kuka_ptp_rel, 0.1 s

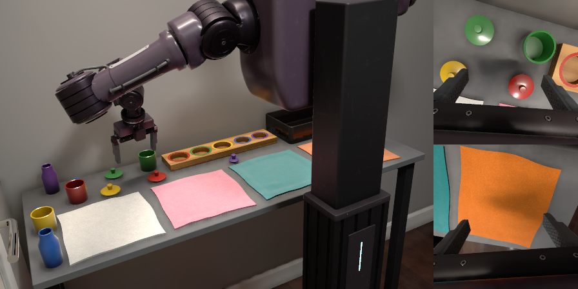R joints 19 106 -44 139 -60 -6 116, 260 -341 154, 1 5 -100, 22 -97 -5, 110. L joints 22 68 -36 109 -70 -30 120, 450 334 97, 27 0 -96, 13 -99 4, 110. Torso joints 800. Base. Camera -757 625 646, 83 -39 -41, -45 -89 -7

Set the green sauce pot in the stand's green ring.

R: PTP_REL {A1 0.04, A2 0.08, A3 0.01, A4 0.06, A5 0.01, A6 0.05, A7 0.03}
L: PTP_REL {A1 2.57, A2 -1.02, A3 -2.16, A4 -0.32, A5 -0.19, A6 -0.25, A7 -0.53}
